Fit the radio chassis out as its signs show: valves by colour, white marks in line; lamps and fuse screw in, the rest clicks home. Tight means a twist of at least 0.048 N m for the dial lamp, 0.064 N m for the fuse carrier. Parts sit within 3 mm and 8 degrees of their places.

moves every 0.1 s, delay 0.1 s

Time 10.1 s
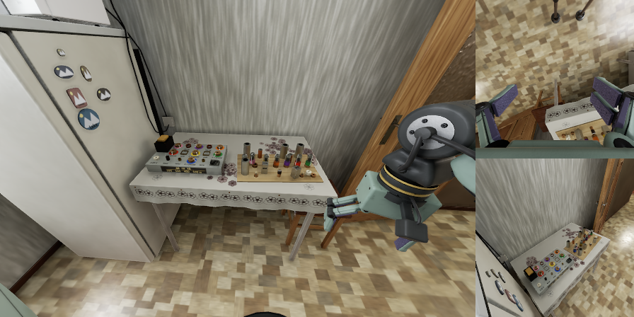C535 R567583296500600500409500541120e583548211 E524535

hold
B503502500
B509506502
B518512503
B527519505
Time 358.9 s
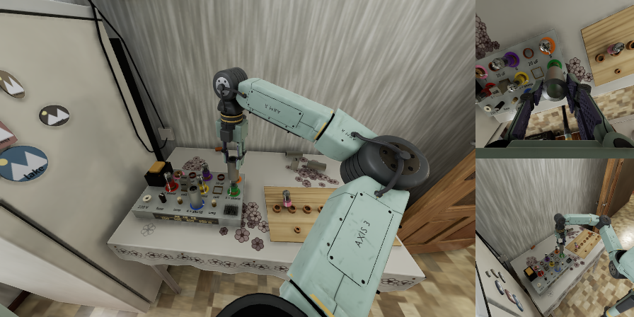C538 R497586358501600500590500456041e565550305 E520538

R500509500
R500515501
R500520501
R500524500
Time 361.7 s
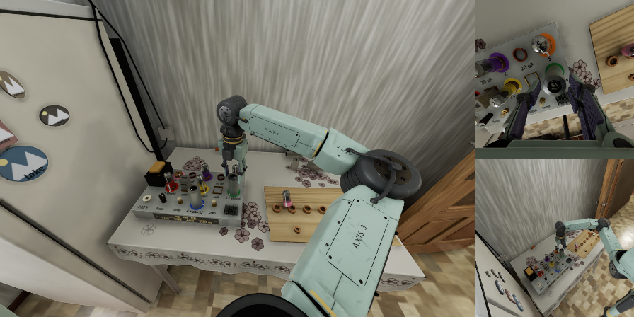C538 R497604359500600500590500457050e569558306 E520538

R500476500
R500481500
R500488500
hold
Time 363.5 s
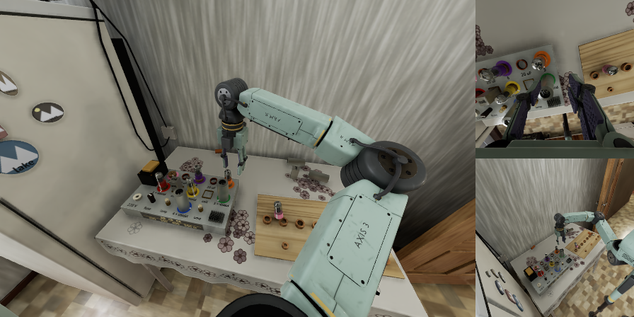C538 R497593359500600500590500457050e567553305 E520538

B513481513
B507489508
hold
hold
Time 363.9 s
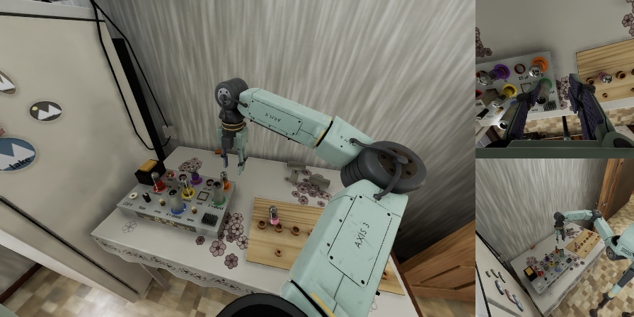C538 R497593358500600500590500457050e566553305 E520538

R505499498500495500500 B500500500
R513500496500490500500
R521500493500486500500
R525498491500483500484e517502482
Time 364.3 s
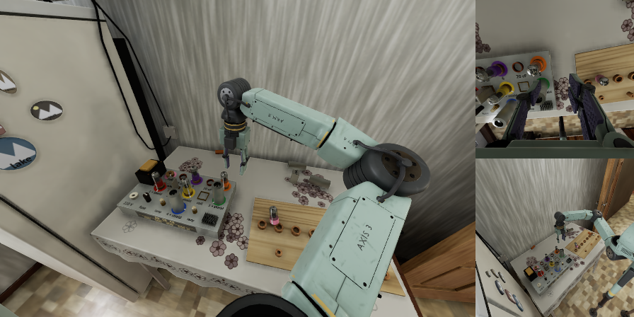C538 R499593358500600500593500464050e568554304 E520538

R527498491500481500500e517497478
R528499490500481500500e516491474
R526499490500482500500e515496477
R527499491500481499500e514502480
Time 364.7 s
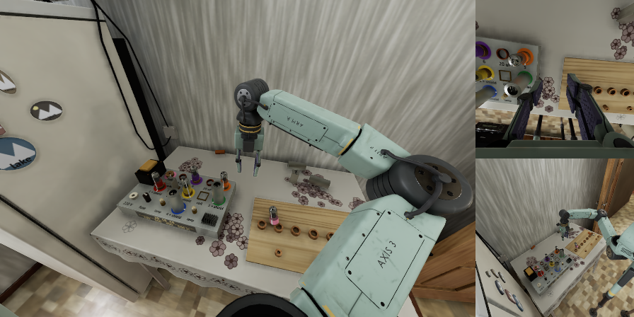C538 R511592353499600500600501490040e576553294 E520538

R528499491500481499500e513498477
R527499491500482500500e512497476
R527499490500481500500e513503478
R527499490500480500500e511501478
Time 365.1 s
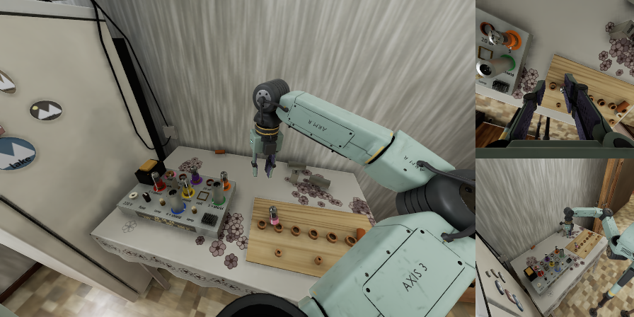C538 R523591349500600500598500518034e582552284 E520538

R527500491499481500500e509496476
R527500490499482500500
R527500491500482500500e509504480
R527500491500481499500e507497476
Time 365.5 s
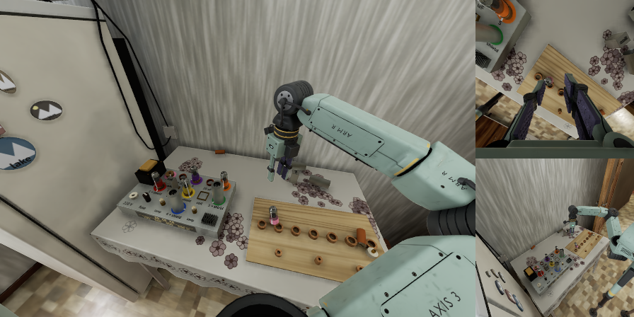C538 R535591345500600500589500545034e586553275 E520538

R528500490500481499500e507499477
R527500490500481500500e506499477
R527501491500481500500e504496477
R527502491500481500500e504501480
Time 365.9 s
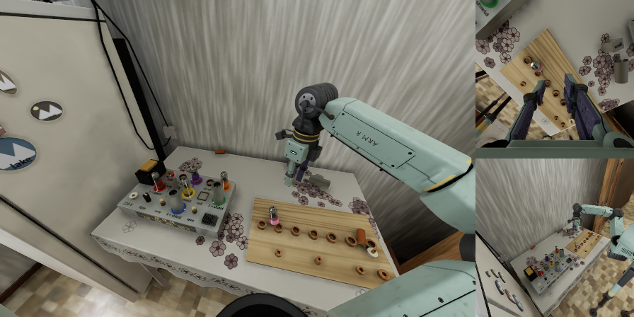C538 R545591341500600500575500566034e589553264 E520538

R527501491500481500500e505505481
R528502491500481500500e503499478
R527502490500481499500e502499481
R527502490500481499500e503505483
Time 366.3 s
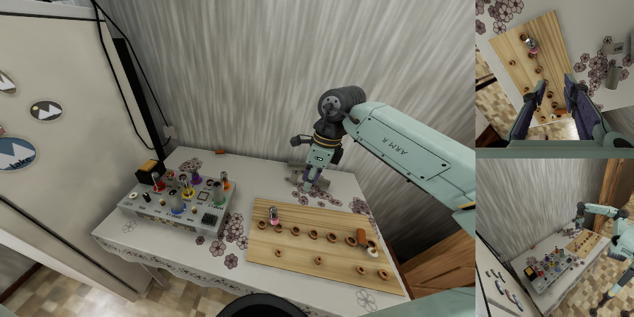C538 R558592337499600500550500586034e591553255 E520538

R526503491500482500500e501500482
R528504491500481500500e500498482
R527504491500481500500e502504485
R526505491500481500500e501502485
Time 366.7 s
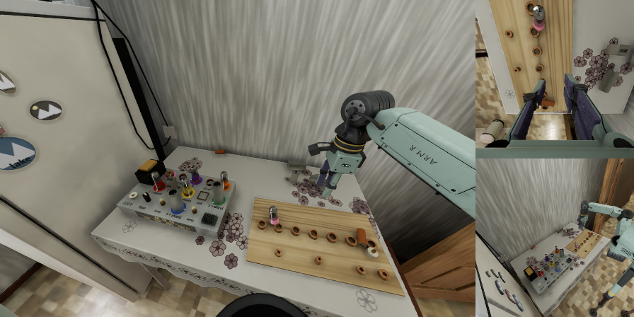C538 R569593333500600500527500596034e592554247 E520538

R526506491500481499500e499497484
R526506491500482499500e500502487
R527508491500481500500e502509489
R526509491500481500500e501505488
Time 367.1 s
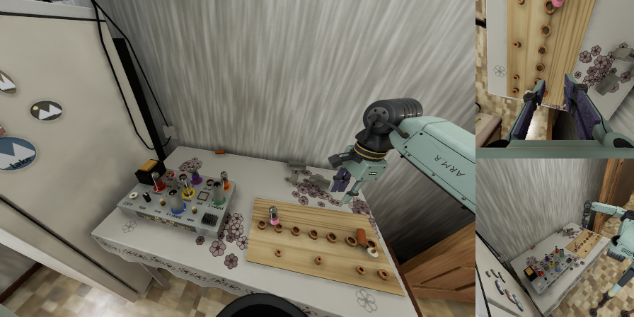C538 R582596328500600500496500600034e592555241 E520538

R525509491500481499500e499499487
R524511491500481499500e500503490
R525513491500481500500e501508491
R523514492500482500500e502512491
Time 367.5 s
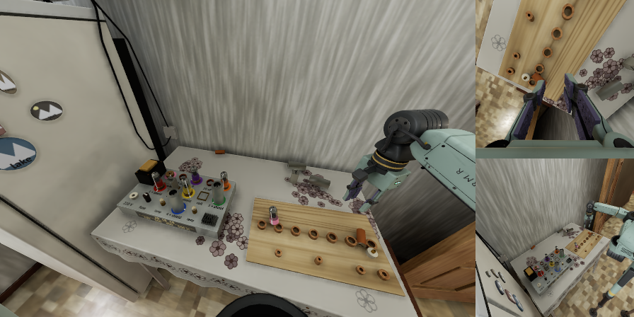C538 R593600324500600500467500594034e592557236 E520538

R522517492500482499500
R520519493500481499500
R517522495500481500500
R515523495500481500500
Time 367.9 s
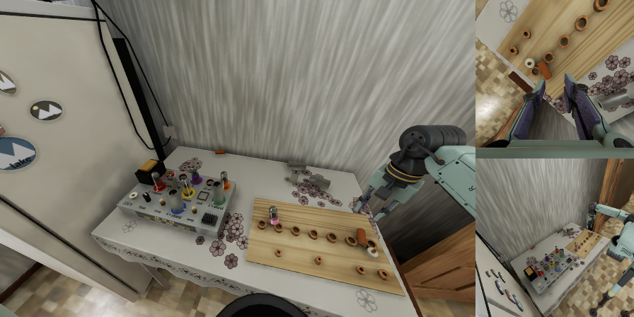C538 R602607321500600500442500582034e593563232 E520538

R511525496500481500500
R508526497500482500500
R505525498500484499500
R502520500500487499500
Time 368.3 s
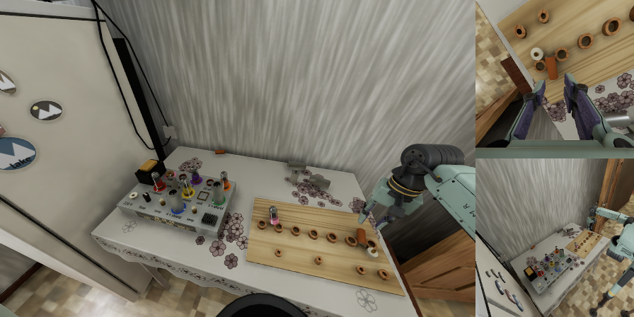C538 R608618319499600500421500562034e594570231 E520538

R500513500500491500500
R499506500500495500500
hold
R500500500
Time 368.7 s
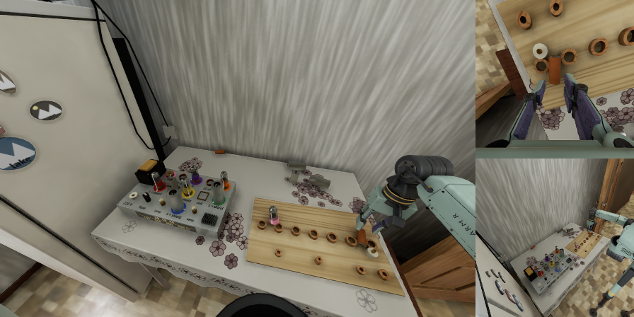C538 R608624319500600500413500550034e594574230 E520538

hold
hold
hold
R500506501
R501511501
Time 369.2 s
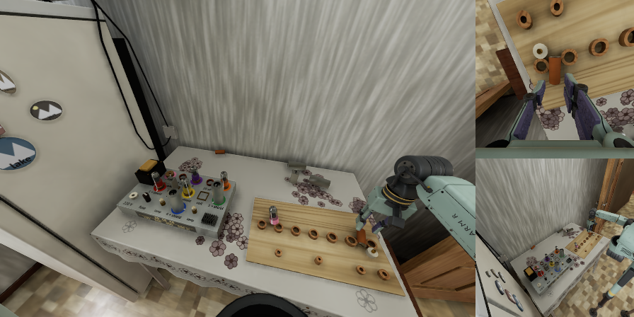C538 R608624319500600500413500550034e595574230 E520538

R501513500
R500514500
R500514500
R500513500
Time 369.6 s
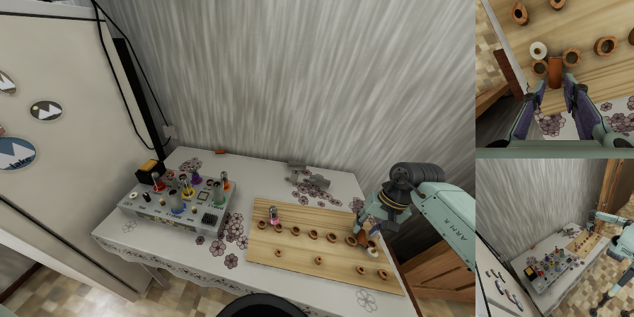C538 R608631319500600500413500550034e595576230 E520538

R500510500
R500507500
hold
R500501500
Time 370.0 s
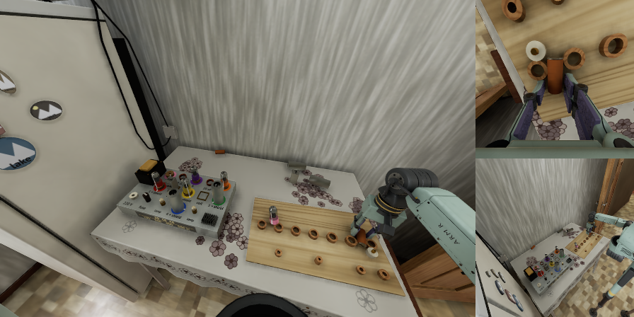C538 R608634319500600500413500550034e595579230 E520538

R500500500500501500479
hold
hold
hold
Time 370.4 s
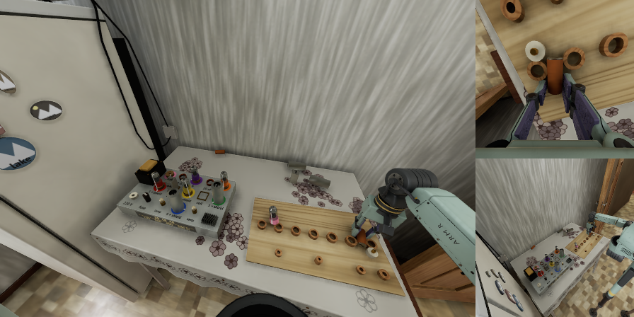C538 R608635319500600500414500551025e595579230 E520538

hold
hold
hold
hold
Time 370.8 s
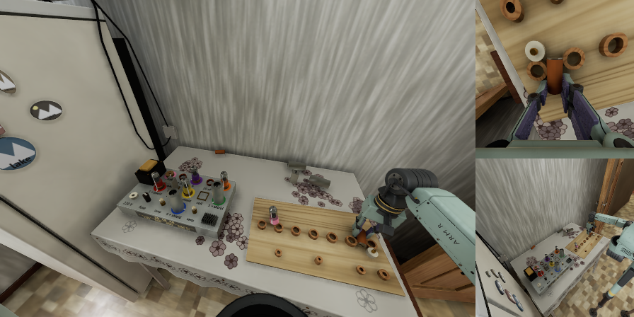C538 R608635319500600500414500551023e595579230 E520538

hold
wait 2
R500498500
R500496500
R500496500
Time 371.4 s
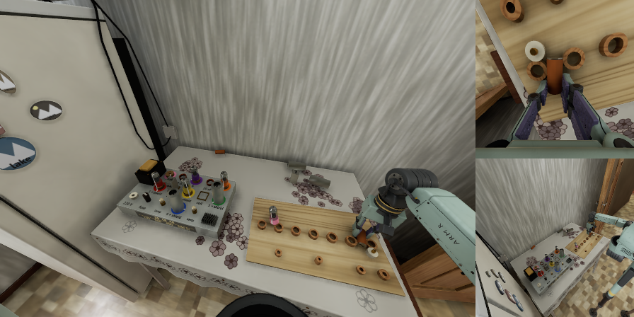C538 R608635319500600500414500551023e595579230 E520538

hold
hold
hold
R504496511
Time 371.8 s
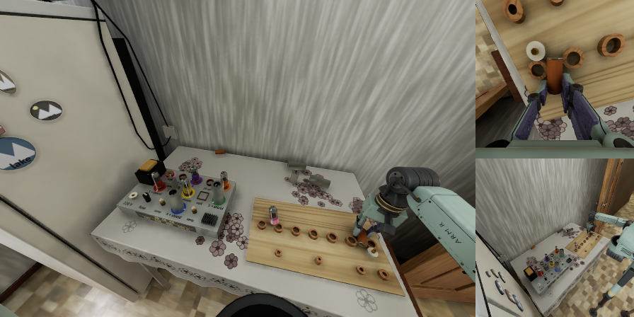C538 R608634319500600500414500551023e595578230 E520538

R508493523
R508493527500505500500
R506495523500510499500
R504497518501512499500
